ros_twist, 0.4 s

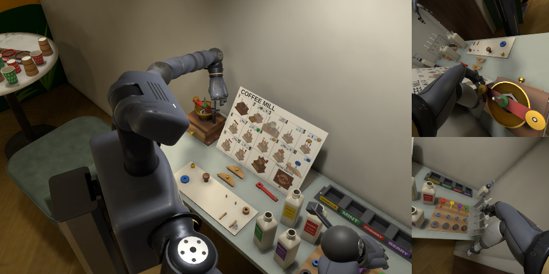R 441 -330 1140, 0 0 -100, 100 0 0, 96, tips 15 -12 123, 21 106 124, 4 106 125, -13 107 122, -28 104 102. L 481 528 967, 0 0 -100, 29 96 0, 20, tips 14 -30 124, 24 -65 125, 7 -65 125, -10 -43 56, -22 -42 51. Base. Camera -23 -544 1939, 28 66 -70, 91 -41 -1

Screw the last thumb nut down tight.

right_twist: {linear: {x: 0.000, y: 0.000, z: 0.000}, angular: {x: 0.00, y: 0.00, z: 0.00}}
right_gripper: {position: 0.096}
right_thumb: {thumb_x: 0.000, thumb_y: 0.000, thumb_z: 0.000}
right_index: {index_x: 0.000, index_y: 0.000, index_z: 0.000}
right_middle: {middle_x: 0.000, middle_y: 0.000, middle_z: 0.000}
right_ring: {ring_x: 0.000, ring_y: 0.000, ring_z: 0.000}
right_little: {little_x: 0.000, little_y: 0.000, little_z: 0.000}
left_twist: {linear: {x: -0.001, y: -0.001, z: -0.001}, angular: {x: 0.00, y: 0.00, z: 1.67}}
left_gripper: {position: 0.026}
left_thumb: {thumb_x: 0.001, thumb_y: 0.011, thumb_z: 0.001}
left_index: {index_x: 0.002, index_y: -0.011, index_z: 0.001}
left_middle: {middle_x: 0.000, middle_y: -0.011, middle_z: 0.000}
left_ring: {ring_x: 0.000, ring_y: 0.000, ring_z: 0.000}
left_little: {little_x: 0.000, little_y: 0.000, little_z: 0.000}
cmd_vel: {linear: {x: 0.000, y: 0.000}, angular: {z: 0.000}}
